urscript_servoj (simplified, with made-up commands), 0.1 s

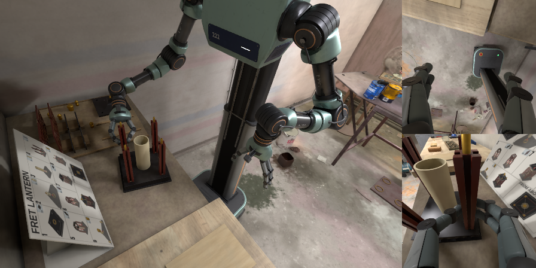R joints 0 19 75 86 -63 -5, 491 -193 977, 41 79 -46, 89 -45 3, 20, tips 0 -19 145, 12 17 146, -12 18 146. L joints -25 26 137 25 -107 110, 269 287 1055, 0 0 -100, 0 -100 0, 126, tips 0 75 145, 12 -74 147, -12 -74 147. Torso joints 945. Base. Camera 804 472 1669, -58 -47 -67, -70 71 11
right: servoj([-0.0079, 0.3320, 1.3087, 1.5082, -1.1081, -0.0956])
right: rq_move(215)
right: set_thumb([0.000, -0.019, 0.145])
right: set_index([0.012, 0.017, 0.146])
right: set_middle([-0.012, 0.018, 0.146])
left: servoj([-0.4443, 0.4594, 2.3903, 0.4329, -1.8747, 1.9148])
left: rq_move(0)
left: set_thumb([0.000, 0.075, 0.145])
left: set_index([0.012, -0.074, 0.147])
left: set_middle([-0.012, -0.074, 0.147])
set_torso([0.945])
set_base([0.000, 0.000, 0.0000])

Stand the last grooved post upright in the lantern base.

right: servoj([-0.0084, 0.3321, 1.3090, 1.5065, -1.1079, -0.0940])
right: rq_move(206)
right: set_thumb([0.000, -0.022, 0.145])
right: set_index([0.012, 0.020, 0.146])
right: set_middle([-0.012, 0.021, 0.146])
